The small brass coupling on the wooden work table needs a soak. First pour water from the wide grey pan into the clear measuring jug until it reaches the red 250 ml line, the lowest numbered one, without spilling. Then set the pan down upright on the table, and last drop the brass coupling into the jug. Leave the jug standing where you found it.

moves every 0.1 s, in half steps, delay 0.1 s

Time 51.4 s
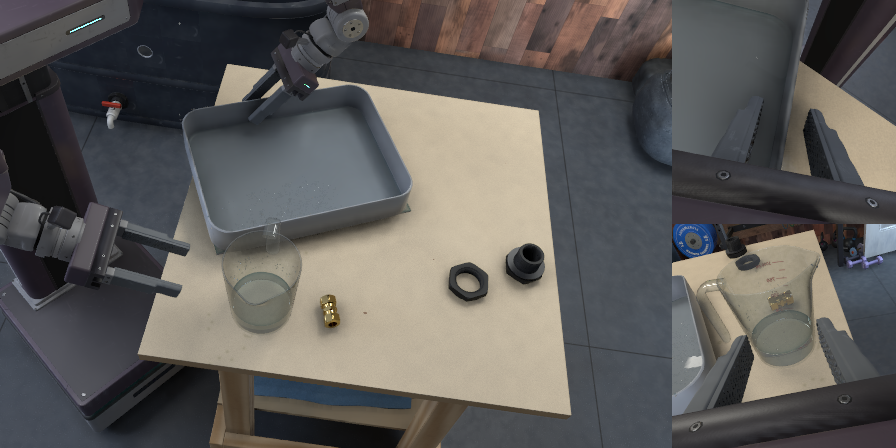C555 R463713374593538497497500400060e409625367 L478736481436573478467500594040e492631492

L508442503
L508434503
L509434499500498500500
L513440488498494499500
L518450468496490499518
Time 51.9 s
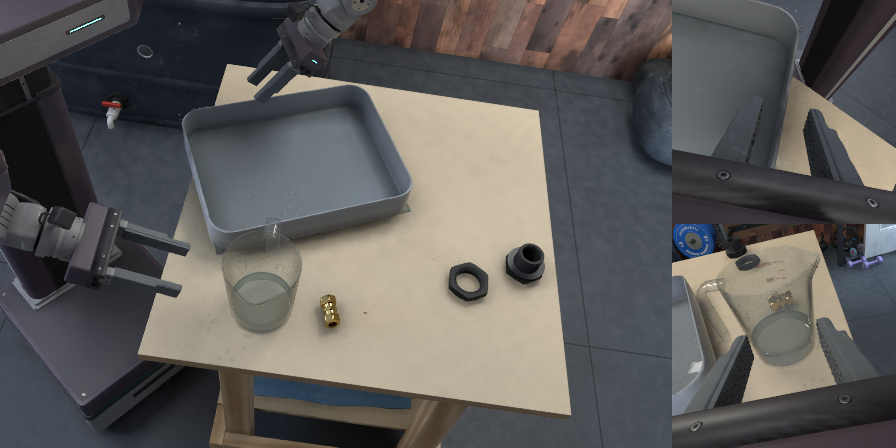C555 R463713373593538497497500400060e409625367 L482720481437574476465501594040e491615492

L524466441495482496500
L531480417494476493500
L534488404491470495500
L536494398491466495500
L536496396491464495500
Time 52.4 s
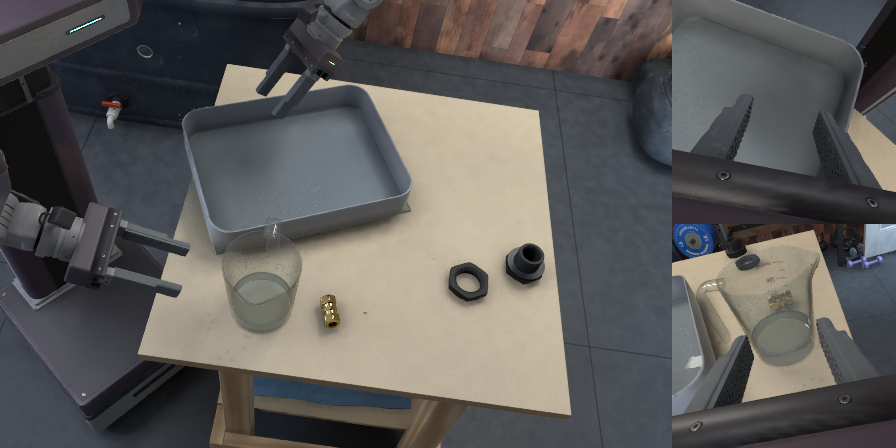C555 R463713373593538497497500400060e409625367 L490714460447575459446507584058e491610485

L536496396491464495500
L536498398492464497500
L537500401492462499500
L536504402492462499500
L535506404494462500500
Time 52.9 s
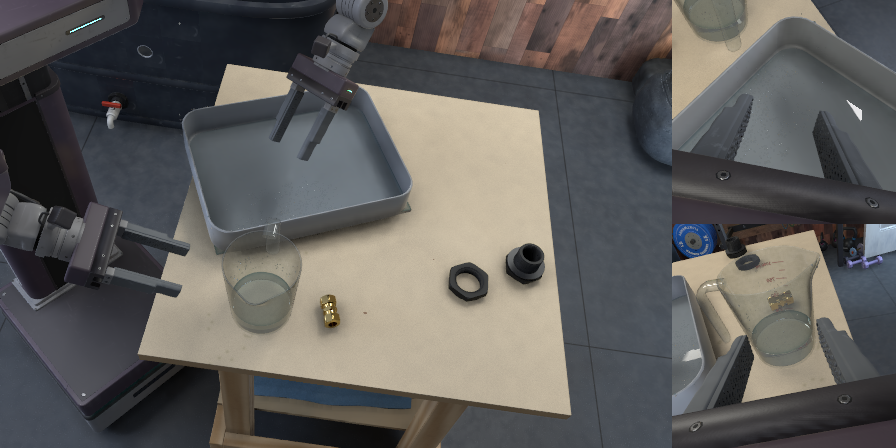C555 R463713373593538497497500400060e409625367 L500714436463573442424512564058e491610478

L534508408493462502500
L533512412492462504500
L531516416494464504500
L531518417494464504500
L530520419495462507500
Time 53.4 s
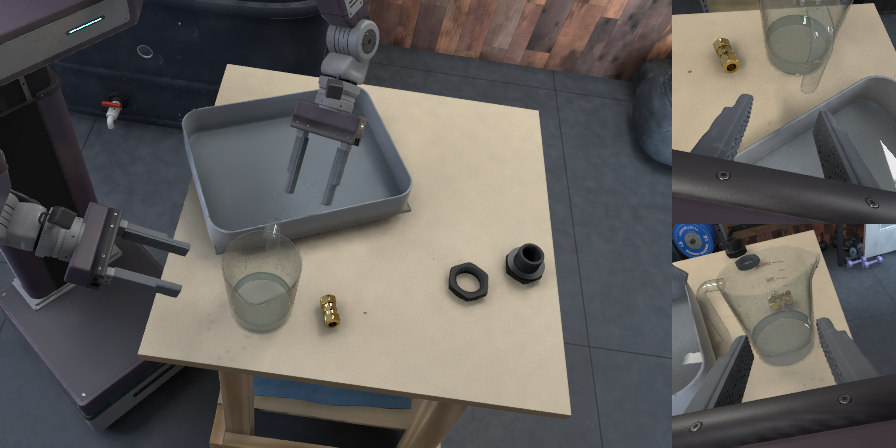C555 R463713373593538497497500400060e409625367 L509718412481569430408511536058e491615467

L528522423495462507500
L528524425495464509500
L524526430495466509500
L521526437497468509500
L517522449497472508500
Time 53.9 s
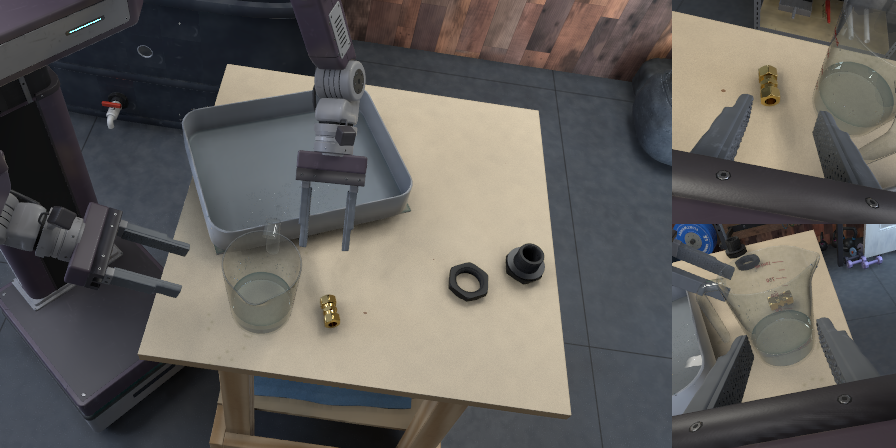C555 R463713373593538497497500400060e409625367 L517725390500565424400503503058e488625454

L511516464498480506500
L506510479499486504500
hold
hold
hold
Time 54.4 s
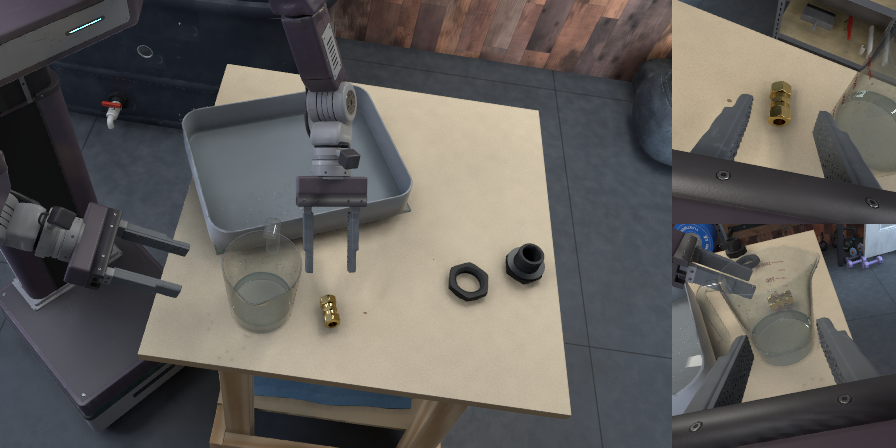C555 R463713373593538497497500400060e409625367 L519727385506564423400499492058e486628451

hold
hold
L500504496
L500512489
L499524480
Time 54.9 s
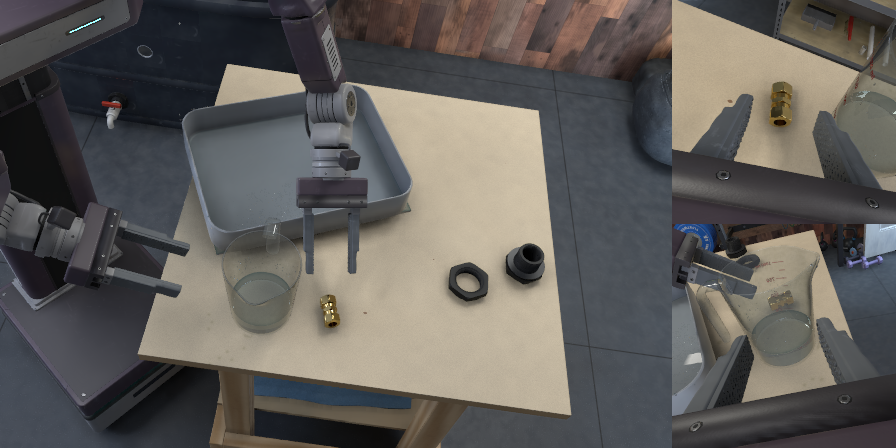C555 R463713373593538497497500400060e409625367 L519728384506564423400500492058e486629450

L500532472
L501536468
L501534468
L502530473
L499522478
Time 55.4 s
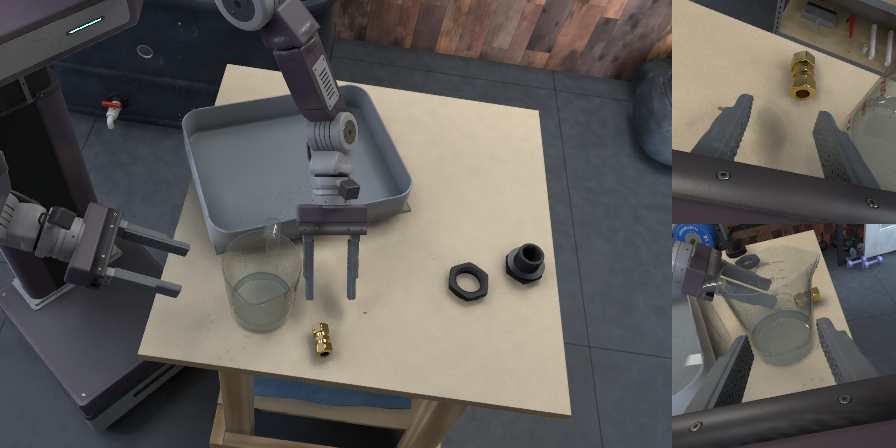C555 R463713373593538497497500400060e409625367 L520738376505564423400499492058e482643447

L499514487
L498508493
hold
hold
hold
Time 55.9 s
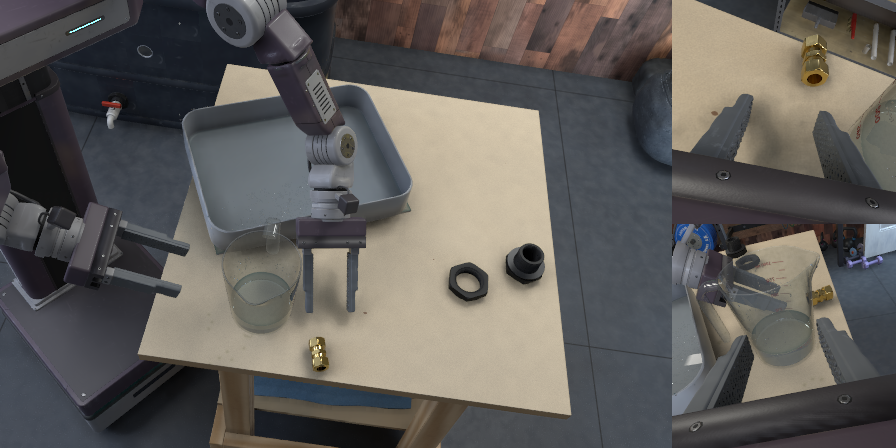C555 R463713373593538497497500400060e409625367 L520740374506564424400500492058e480648446

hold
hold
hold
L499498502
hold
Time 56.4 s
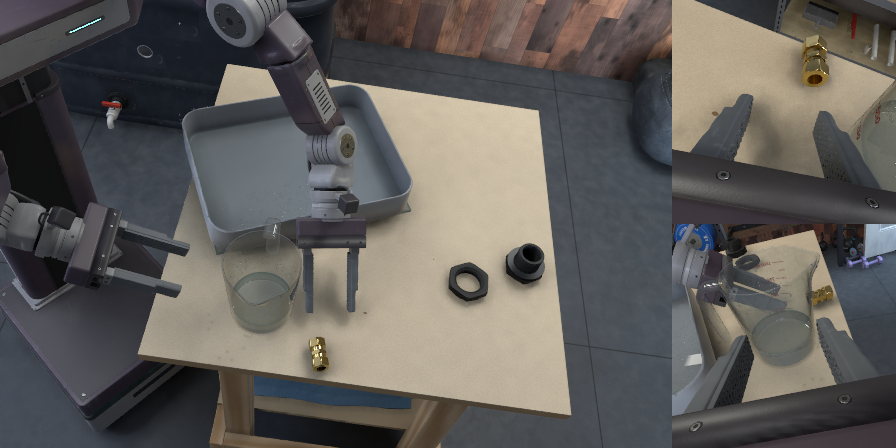C555 R463713373593538497497500400060e409625367 L520740374506564423400500492058e480648447

hold
hold
R496498494 L499494504
R494498487 L504488508498500499500
R492496476 L508482512496500499500
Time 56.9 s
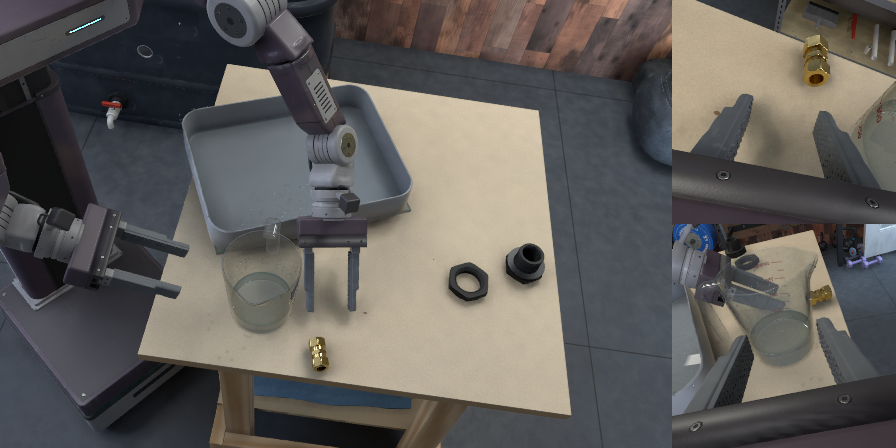C555 R462713372593538497497500400060e408625366 L521739374506564423400500492058e481647447

R491494467 L513478516494500500500
R489494462 L515476518492498499500
R488494464 L515476518492498499500
R491494471 L512480515
R494496481 L505486508498500499500
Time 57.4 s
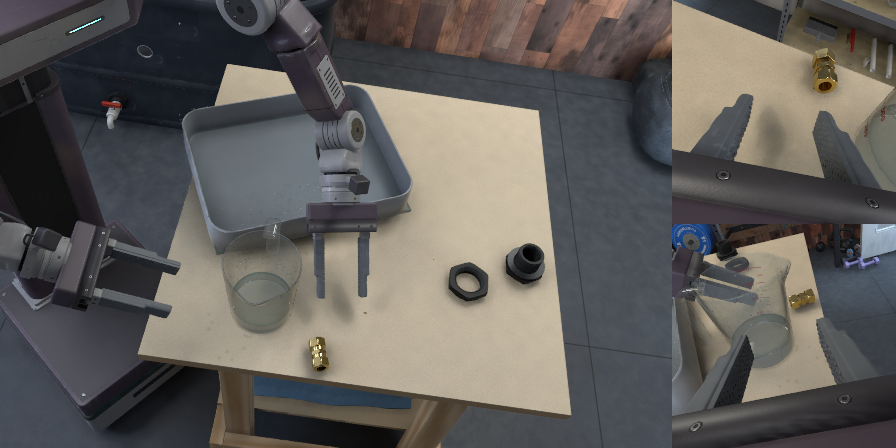C555 R460712363593538497497500400060e401623360 L525734378507559420400500491058e484644451

L502492505
hold
L497498501
R497498501
hold
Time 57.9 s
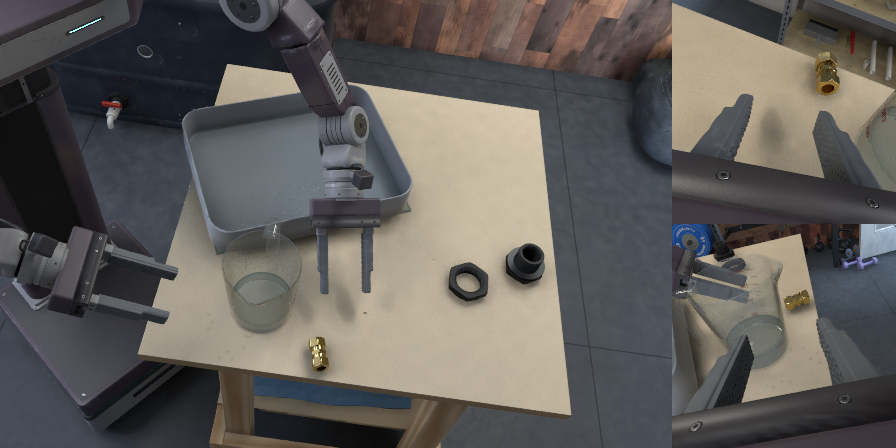C555 R460712362593538497497500400060e401623359 L526734379507559420400500491058e484644451

hold
hold
R499498502
hold
hold
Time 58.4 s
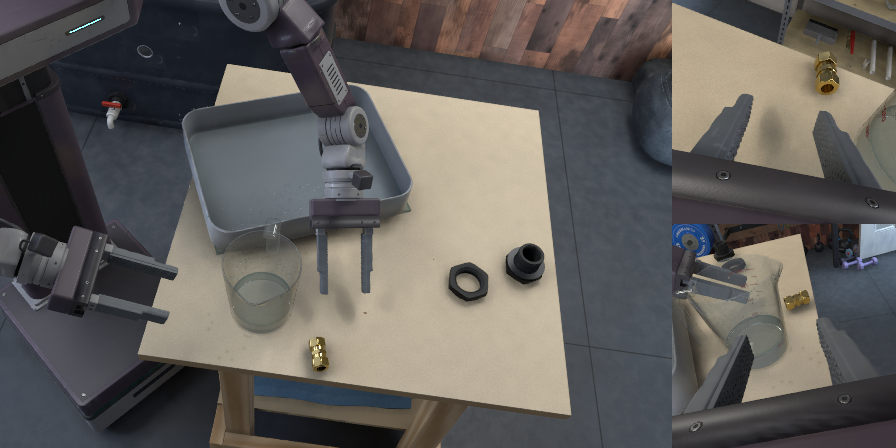C555 R460712362593538497497500400060e401623359 L526734379507559420400500491058e484644451

hold
hold
R497496501
Re500498500 L497496501e502502501
Re500500500 Le503500499
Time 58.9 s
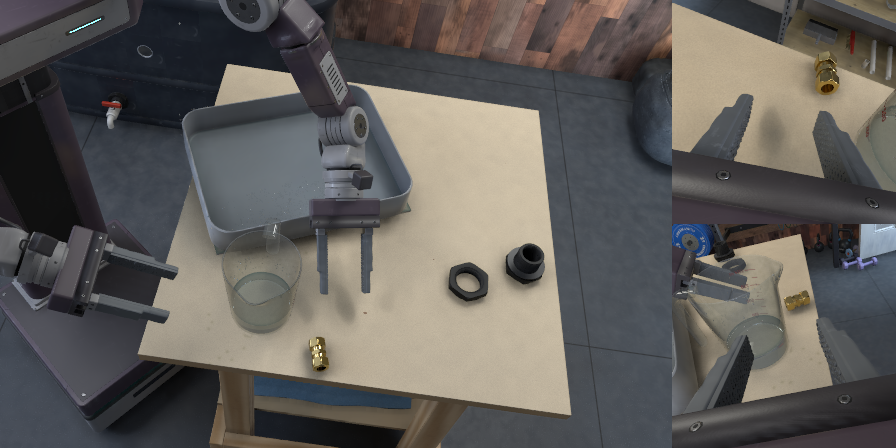C555 R460711362593538497497500400060e401622359 L526734379507559420400500491058e484644451

Re499502502 Le504500500
Re499500502 Le505498498
Re499500502 Le505498498
Re497500501 Le505498498
Re497500503 Le505498498
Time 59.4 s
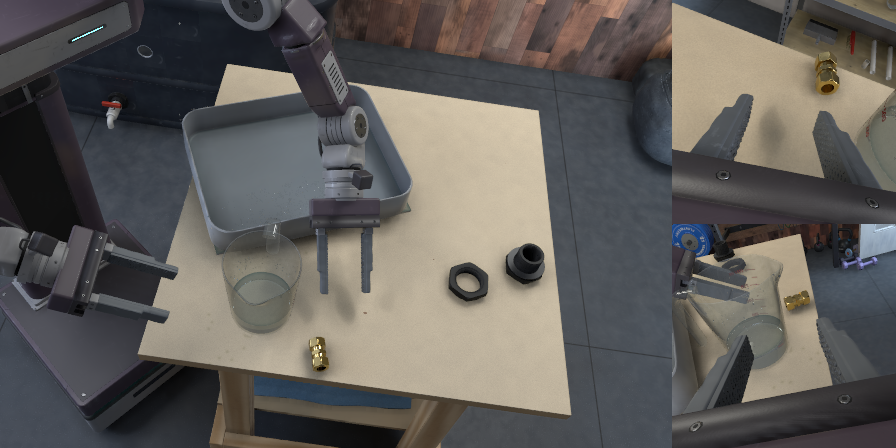C555 R460711362593538497497500400060e400622359 L526733379507559420400500491058e485643451

Re497500503 Le505500498
Re496500505 Le503500499
Re496500505 L498494499e503500499
Re493500506 Le503502499
Re493500508 Le502502501
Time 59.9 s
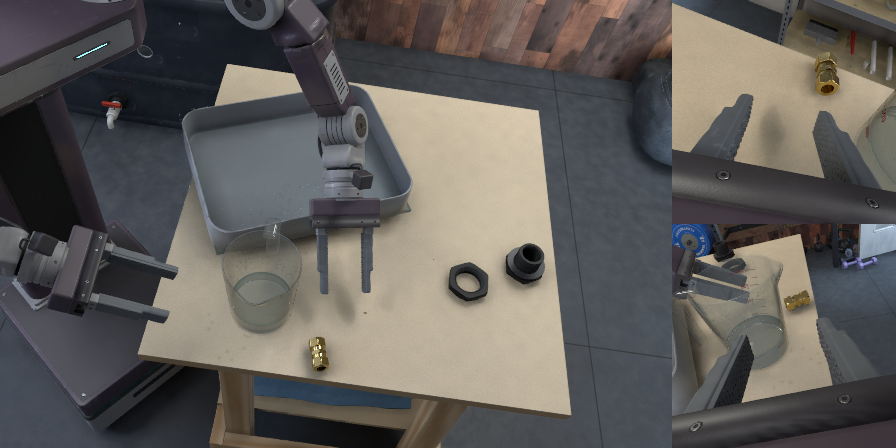C555 R460711362593538497497500400060e399622361 L526733379507559420400500491058e486642450

Re492500510 Le500504500
Re490498511 Le499504502
Re489500513 Le497506501
Re488500515 Le497508503
Re486500516 Le497508503
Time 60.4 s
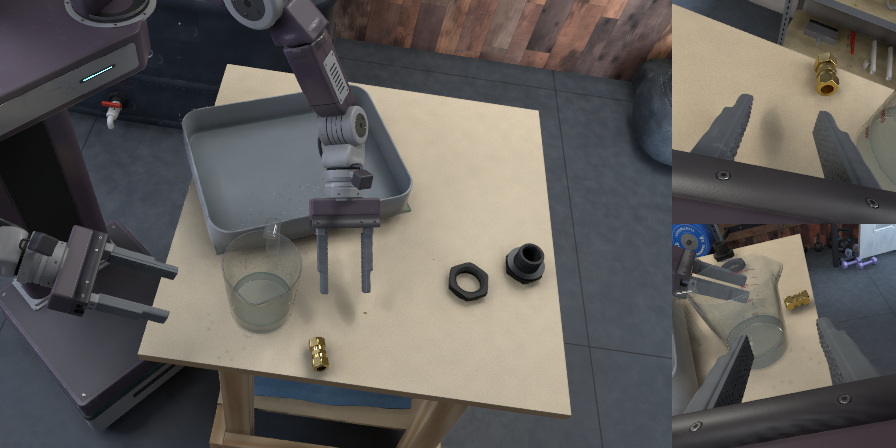C555 R460711362592538497497500400060e397622364 L526733379507559420400500491058e485642450

Re485500518 Le494510504
Re485502518 Le494510504
Re484502520 Le494510504
Re482504519 Le494512504
Re482504521 Le492512504
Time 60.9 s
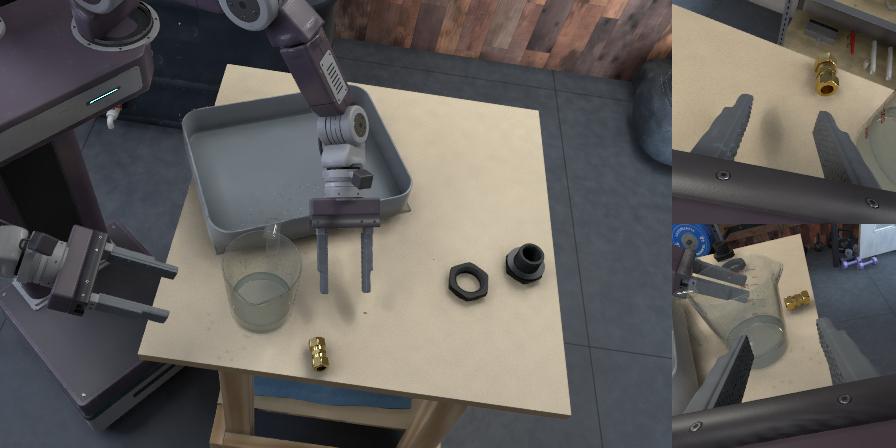C555 R460711362593538497497500400060e392622369 L526733379507559420400500491058e483644451

Re481504523 Le492514505
Re480506525 Le492514505
Re478508524 L497498501e492516505
Re478508526 Le490516505
Re478510526 Le489516507
